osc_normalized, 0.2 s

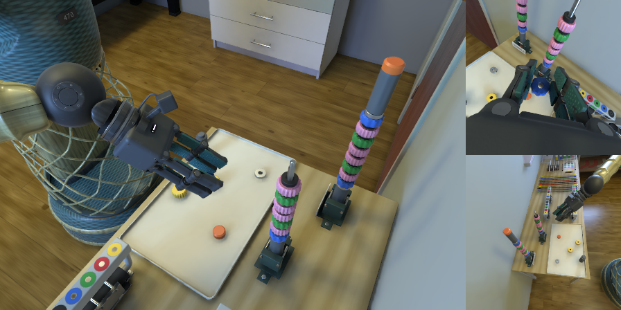R 794 -253 245, 71 28 -64, 37 -93 0, 35. Camera 995 -513 663, -33 57 -75, 87 49 -2

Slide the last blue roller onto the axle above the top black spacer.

[0.177, 0.022, 0.255, 0.003, -0.006, 0.016, 0.51]
